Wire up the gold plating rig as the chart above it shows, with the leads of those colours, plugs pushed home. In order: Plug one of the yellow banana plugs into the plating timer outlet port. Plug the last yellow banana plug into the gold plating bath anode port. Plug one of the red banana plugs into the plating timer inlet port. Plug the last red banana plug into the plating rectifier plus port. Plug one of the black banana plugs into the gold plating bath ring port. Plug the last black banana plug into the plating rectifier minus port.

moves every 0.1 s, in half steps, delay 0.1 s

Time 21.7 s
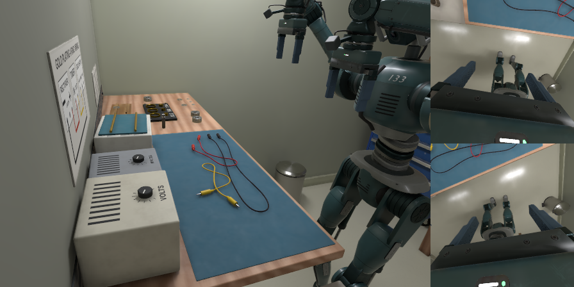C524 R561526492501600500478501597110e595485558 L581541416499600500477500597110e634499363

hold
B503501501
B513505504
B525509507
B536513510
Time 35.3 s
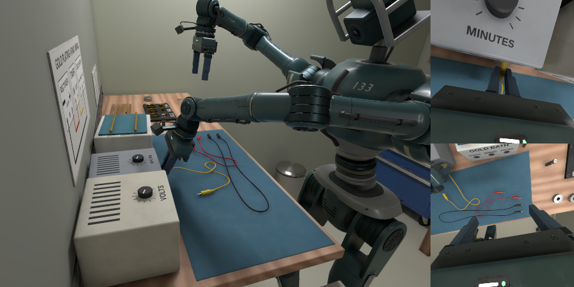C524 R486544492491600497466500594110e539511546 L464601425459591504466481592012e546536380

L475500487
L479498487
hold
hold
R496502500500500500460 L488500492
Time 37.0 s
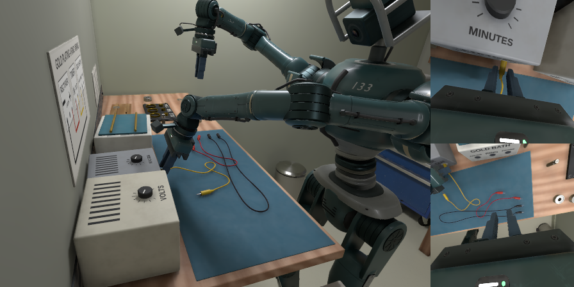C524 R486546489491600497466500594020e538510546 L465598425458591503466481592020e546532378

R509542433498496505500 L541432483
R510550422498496505500e478488473 L551430466500500496500
R509554418498496505500e474484465 L559440445500500494500
R508554416496496506500e472486460 L562452431499502492500e539446423
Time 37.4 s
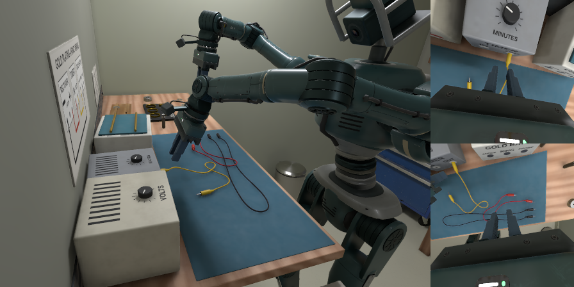C524 R488556472487599496464499593020e533508539 L476583418460592502466483592020e551519365

R510554416496496506500 L561464424498502490500
R510554416498496505500 L560468421498500490500
R508554416498496505500 L562468420499500492500
R508554416496496506500e467492438 L562468420499500492500
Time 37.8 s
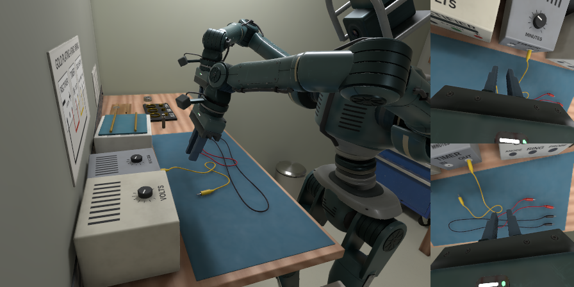C524 R490569454483598494461499592020e525506527 L489575401465594502466486593020e562511348

R511554417496496506500e469494433 L562468420498500490500
R511554417496496506500e467500427 L562468420498502490500
R508554416496496506500e469506426 L560468421498502490500
R508554416495496504500e473508420 L560468421498500490500
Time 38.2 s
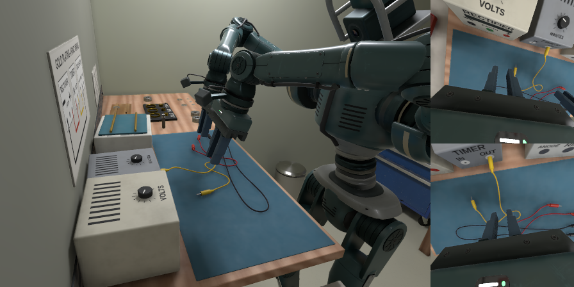C524 R493582433479597490458500591020e518506511 L504567381472596500466490593020e575508333

R509554418497496503500 L560470421498500490500
R509554418498496505500 L562468420498500490500
R508556421496496506500 L561468418498500490500
R508556436496496506500 L560468421499500492500e569502462
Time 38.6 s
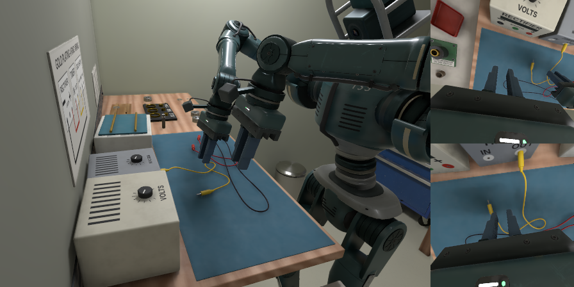C524 R494593417476596488456500590020e514510492 L516560365477597499465493593020e590508322

R506556456 L558468421499500492500e568504467
R501546478 L560468421498500490500e566508472
R500534494 L560468421498500490500
R500516500 L559466423499502492500
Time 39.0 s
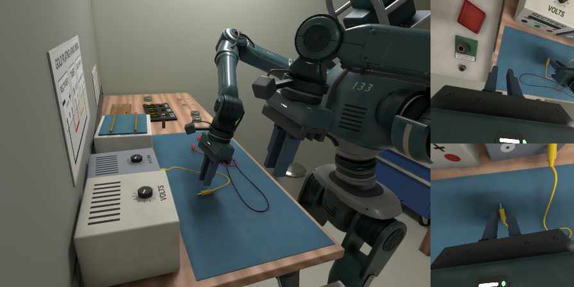C524 R495604411475596487455500589020e512515484 L529553347483599498465496594020e605510315

R500504500 L559466423497500493500
L556470427496500491500
L549472432499500492500
L537478448500500494500e528506495
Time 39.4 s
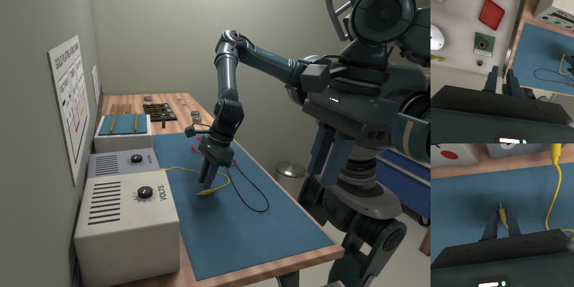C524 R495604411475596487455500589020e512516484 L542546331489599497466499594020e617514312

L524486468498500496500e519500499
L512494486
hold
hold
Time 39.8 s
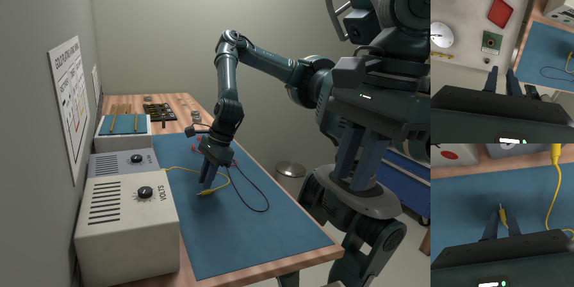C524 R495604411475596487455500589020e512516484 L545545327490599497466500594020e620515311

hold
R501502502
R505506502499500503500
R507508501
R507508501
R505510502
